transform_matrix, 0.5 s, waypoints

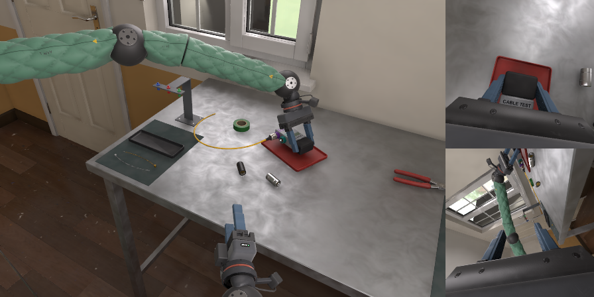R 838 -107 971, 9 99 6, -22 8 -97, 60. L 1136 248 892, 23 -49 -84, -91 -41 -1, 60. Camera 732 -643 1578, 12 79 -60, 99 -15 0
right matrix: 0.970 -0.225 0.091 0.838 -0.075 0.079 0.994 -0.107 -0.230 -0.971 0.060 0.971; gripper: 0.060
left matrix: 0.343 -0.911 0.230 1.136 -0.770 -0.413 -0.486 0.248 0.537 -0.010 -0.843 0.892; gripper: 0.060

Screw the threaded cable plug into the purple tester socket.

right matrix: 0.970 -0.225 0.091 0.838 -0.075 0.078 0.994 -0.107 -0.231 -0.971 0.059 0.970
left matrix: 0.349 -0.911 0.221 1.135 -0.771 -0.413 -0.485 0.248 0.533 -0.001 -0.846 0.887; gripper: 0.050
